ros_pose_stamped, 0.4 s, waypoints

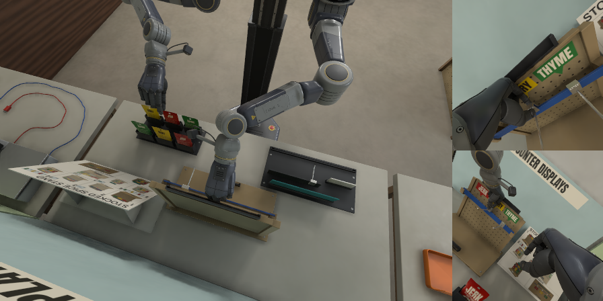R 512 -237 297, 41 10 -91, 88 21 42, 5, tips 15 32 125, 16 61 125, 6 44 75, -10 40 66, -21 39 60. L 723 25 232, 16 8 -98, -99 -1 -16, 0, tips 15 -35 124, 16 -56 126, 7 -45 63, -10 -42 56, -22 -41 51. Base. Camera 870 99 874, -42 -13 -90, -29 96 0
right_pose: {position: {x: 0.5117, y: -0.2369, z: 0.2969}, orientation: {x: 0.605, y: 0.767, z: 0.169, w: 0.134}}
right_gripper: {position: 0.0051}
right_thumb: {thumb_x: 0.0145, thumb_y: 0.0323, thumb_z: 0.1250}
right_index: {index_x: 0.0156, index_y: 0.0612, index_z: 0.1253}
right_middle: {middle_x: 0.0061, middle_y: 0.0435, middle_z: 0.0746}
right_ring: {ring_x: -0.0099, ring_y: 0.0399, ring_z: 0.0663}
right_little: {little_x: -0.0214, little_y: 0.0395, little_z: 0.0597}
left_pose: {position: {x: 0.7232, y: 0.0245, z: 0.2316}, orientation: {x: -0.711, y: 0.697, z: -0.031, w: 0.083}}
left_gripper: {position: 0.0002}
left_thumb: {thumb_x: 0.0155, thumb_y: -0.0353, thumb_z: 0.1243}
left_index: {index_x: 0.0162, index_y: -0.0562, index_z: 0.1257}
left_middle: {middle_x: 0.0067, middle_y: -0.0447, middle_z: 0.0627}
left_ring: {ring_x: -0.0104, ring_y: -0.0421, ring_z: 0.0561}
left_little: {little_x: -0.0217, little_y: -0.0411, little_z: 0.0511}
base: {forward: 0.0000, left: 0.0000, turn_left: 0.000}

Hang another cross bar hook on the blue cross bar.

right_pose: {position: {x: 0.5121, y: -0.2370, z: 0.2967}, orientation: {x: 0.605, y: 0.767, z: 0.169, w: 0.134}}
right_gripper: {position: 0.0047}
right_thumb: {thumb_x: 0.0144, thumb_y: 0.0324, thumb_z: 0.1250}
right_index: {index_x: 0.0156, index_y: 0.0612, index_z: 0.1254}
right_middle: {middle_x: 0.0059, middle_y: 0.0435, middle_z: 0.0748}
right_ring: {ring_x: -0.0100, ring_y: 0.0400, ring_z: 0.0664}
right_little: {little_x: -0.0210, little_y: 0.0397, little_z: 0.0598}
left_pose: {position: {x: 0.7229, y: 0.0247, z: 0.2154}, orientation: {x: -0.714, y: 0.694, z: -0.034, w: 0.087}}
left_gripper: {position: 0.0000}
left_thumb: {thumb_x: 0.0182, thumb_y: -0.0554, thumb_z: 0.1167}
left_index: {index_x: 0.0197, index_y: -0.0361, index_z: 0.1168}
left_middle: {middle_x: 0.0067, middle_y: -0.0448, middle_z: 0.0626}
left_ring: {ring_x: -0.0097, ring_y: -0.0415, ring_z: 0.0566}
left_little: {little_x: -0.0217, little_y: -0.0421, little_z: 0.0511}
base: {forward: -0.0001, left: 0.0005, turn_left: 0.001}
